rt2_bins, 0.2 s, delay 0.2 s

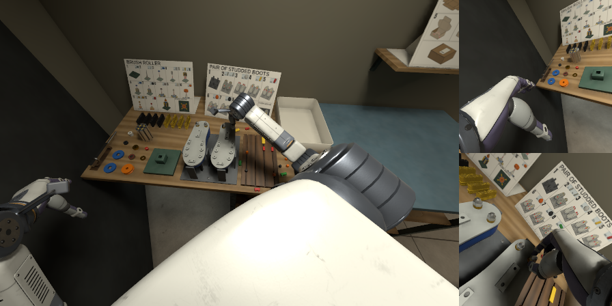R 530 -414 129, 1 0 -100, 85 -52 0, 4, tips 15 33 124, 16 59 125, 7 44 66, -10 41 58, -21 40 52. L 496 198 253, 18 -9 -98, -98 -8 -18, 96, tips 15 12 123, 21 -106 124, 4 -106 125, -13 -107 122, -28 -104 102. Base. Head -40 54. Camera 106 -46 673, 45 -37 -81, -64 -77 0

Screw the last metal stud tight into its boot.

0 128 129 128 129 128 67 255 128 128 128 128 128 128 128 128 128 128 128 128 128 128 128 128 128 128 128 128 128 0 128 128 128 128 128 128 128 128 128 128 128 128 128 128 128 128 128 128 128 128
